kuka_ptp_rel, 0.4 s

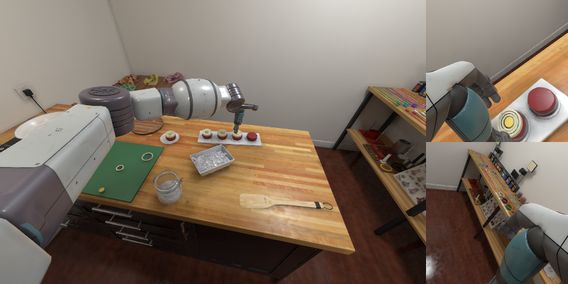R joints 125 102 -82 129 69 -102 65, 422 -585 1307, 0 0 -100, 69 -72 0, 119, tips 21 -14 152, 30 130 154, 6 130 155. L joints 96 24 -95 73 56 -57 57, 900 34 996, 0 0 -100, -100 7 0, 58, tips 21 -18 153, 30 -97 155, 5 -97 155. Torso joints 539. Base. Head 12 41. Camera 149 17 1525, 74 15 -66, 20 -98 0

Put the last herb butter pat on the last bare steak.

R: PTP_REL {A1 0.10, A2 -0.02, A3 0.12, A4 0.01, A5 0.06, A6 -0.09, A7 0.00}
L: PTP_REL {A1 1.06, A2 8.79, A3 -1.34, A4 12.30, A5 -2.93, A6 -2.47, A7 6.03}
L: GRIP(30.1)
L: SET_thumb({thumb_x 0.2, thumb_y -13.4, thumb_z 0.1})
L: SET_index({index_x 0.0, index_y 14.3, index_z 0.0})
L: SET_middle({middle_x 0.0, middle_y 11.2, middle_z 0.0})
